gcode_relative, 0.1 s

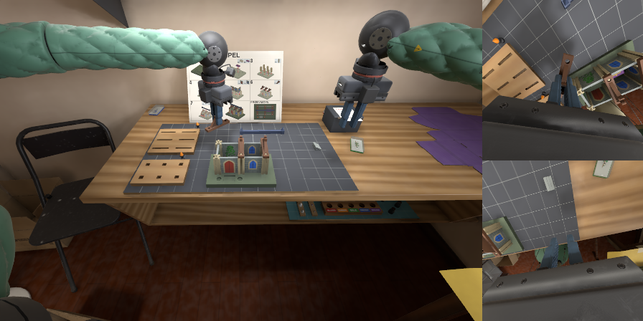R 691 -164 181, 0 0 -100, 22 -97 0, 19. L 705 227 134, 1 0 -100, -56 -83 -1, 8. Camera 145 19 463, 74 17 -65, 22 -98 0

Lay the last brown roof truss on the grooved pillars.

T2 G91 G1 X-8.7 Y-2.3 Z1.8 A0.0 B0.2 C4.1 S0.0
